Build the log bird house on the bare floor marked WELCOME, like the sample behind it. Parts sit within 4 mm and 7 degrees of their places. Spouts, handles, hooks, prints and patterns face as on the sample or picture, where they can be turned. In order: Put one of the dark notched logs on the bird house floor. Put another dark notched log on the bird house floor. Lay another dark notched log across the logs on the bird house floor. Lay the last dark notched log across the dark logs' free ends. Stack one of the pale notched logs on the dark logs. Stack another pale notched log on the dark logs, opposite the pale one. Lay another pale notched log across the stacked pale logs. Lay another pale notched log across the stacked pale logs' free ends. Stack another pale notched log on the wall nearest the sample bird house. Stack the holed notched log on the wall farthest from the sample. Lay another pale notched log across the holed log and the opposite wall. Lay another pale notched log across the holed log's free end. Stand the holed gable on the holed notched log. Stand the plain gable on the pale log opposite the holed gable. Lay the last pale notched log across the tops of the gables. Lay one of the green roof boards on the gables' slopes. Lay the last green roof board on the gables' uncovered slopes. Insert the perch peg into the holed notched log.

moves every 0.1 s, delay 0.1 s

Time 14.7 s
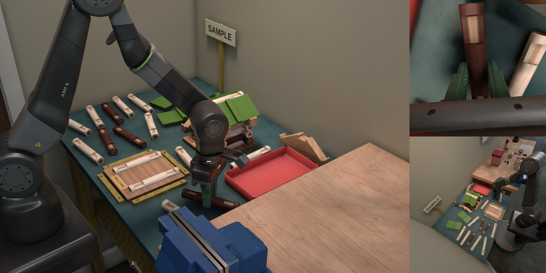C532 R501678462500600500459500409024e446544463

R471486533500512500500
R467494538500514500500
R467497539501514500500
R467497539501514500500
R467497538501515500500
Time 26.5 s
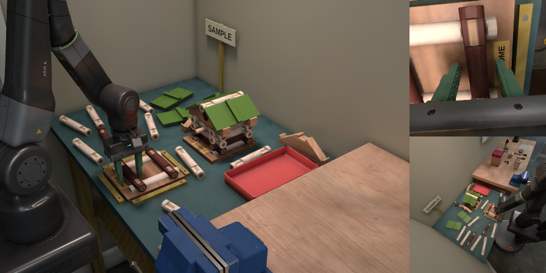C532 R446681491500600500418500443046e415536477

hold
hold
R500492499
R499482501500500500496
R496474509
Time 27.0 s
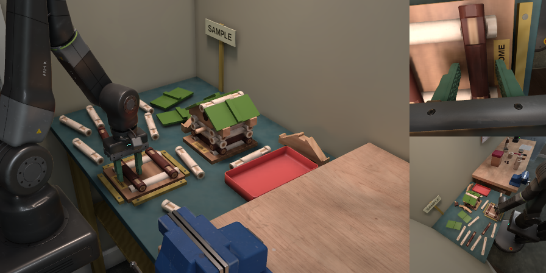C532 R446679491500600500418500443046e414535476

R493471520500501500500
R489479534
R485491546
R483498551
R483500551501501501500
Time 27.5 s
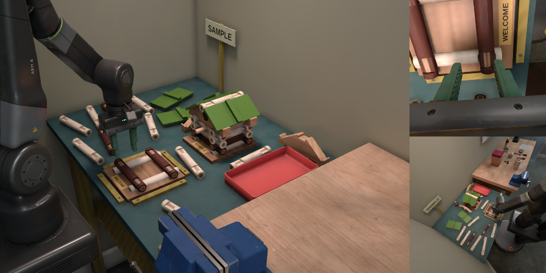C532 R442668505500600499417500444042e405532470

R483500551
R483501551
R482501551
R482500551501501500500
R483500551
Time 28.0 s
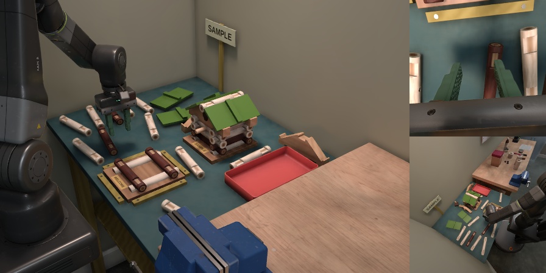C532 R433668534500600500417500444042e403537485

R483500551
R483500550
R483500550500501500500
R483499550
R484500549
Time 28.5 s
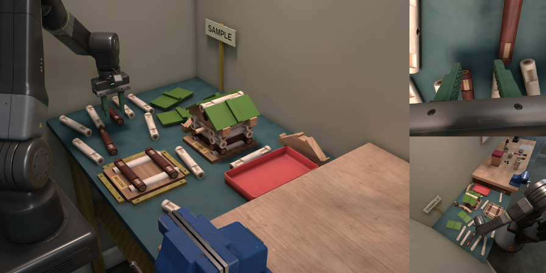C532 R423669566500600499416500446042e399546505

R485502544
R487505536
R493510522501501500500
R497513509
R499508501
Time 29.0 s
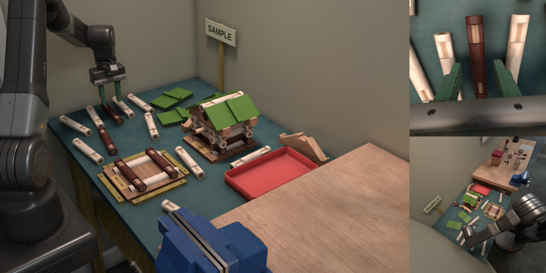C532 R417671585500600499416500447042e397554516

hold
hold
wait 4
R500499498
hold
hold
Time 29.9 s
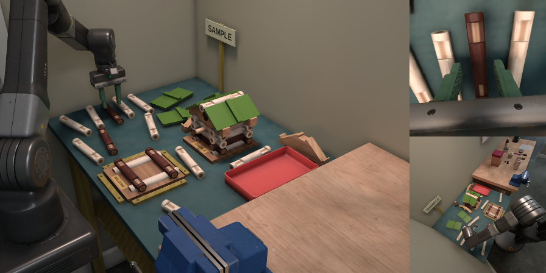C532 R417674585500600500415500447042e397555517

hold
R500505499
R500512499
R500517499
R500519499
R500516499
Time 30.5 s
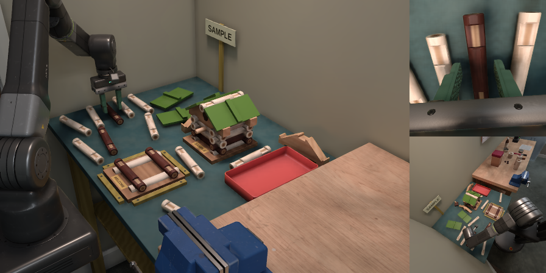C532 R417679585500600500415500447042e397557519

R500511498
R500505499
R500501499
hold
R500499499500500501460
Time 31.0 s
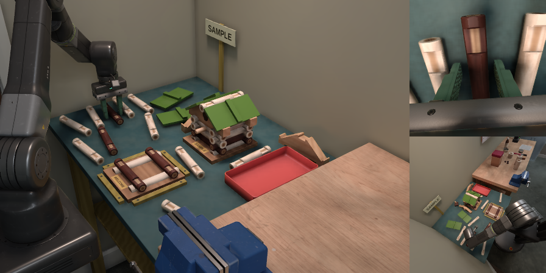C532 R417684585500600500415500447042e397560522

R500499499500500501460
R500499499500500500460
hold
R500499499500500500468
hold
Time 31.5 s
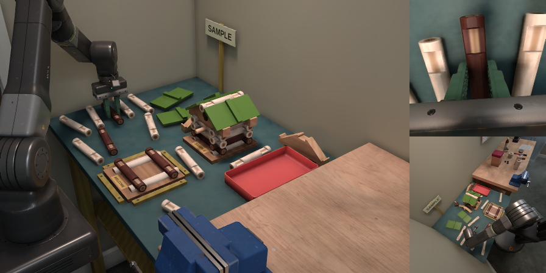C532 R417684585499600500415499447024e398560522

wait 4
R500491498
R500482497501499500500
R504473491501496500500
R508470483500493500500
R514477473500488500500
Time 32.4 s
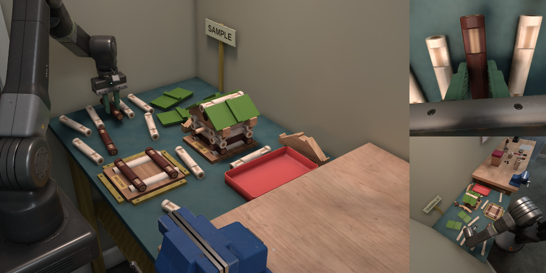C532 R418675583499600501418500443024e398553515

R518487465500483499500
R520494462500482499500
R520497461500482500500
R520498461499482500500
R520497461499482500500
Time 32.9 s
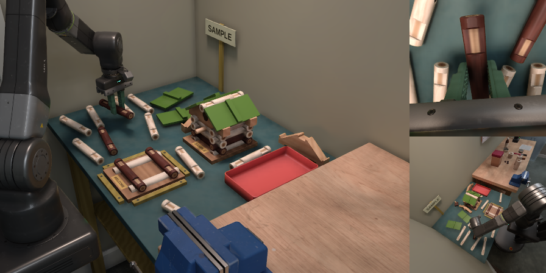C532 R428670563500600501440500420024e403545502

R520497462500481500500
R521497461500481500500
R521497461500482499500
R520498462500482499500
R520498462500482500500
